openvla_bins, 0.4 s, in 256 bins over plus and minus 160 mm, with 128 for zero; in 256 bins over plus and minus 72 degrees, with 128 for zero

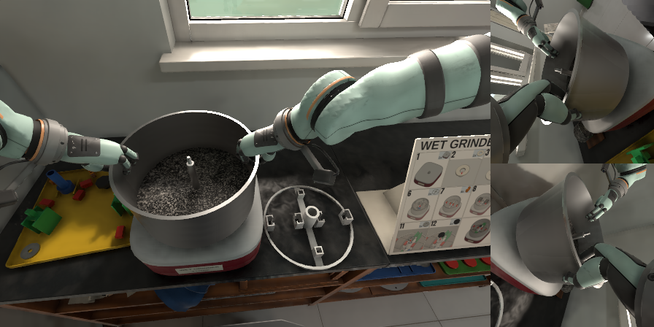R 21 -4 435, 1 34 94, -100 -7 4, 0, tips 13 34 104, 17 43 104, 4 47 105. L -241 11 417, -10 34 93, -97 19 -17, 0, tips 12 -33 104, 18 -42 105, 3 -46 105. Base. Camera 559, 1 -66 -76

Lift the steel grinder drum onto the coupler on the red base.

128 131 132 128 128 128 0 122 93 155 130 149 142 127 143 137 128 131 132 128 128 128 0 121 165 156 130 105 143 127 111 140 128 128 128
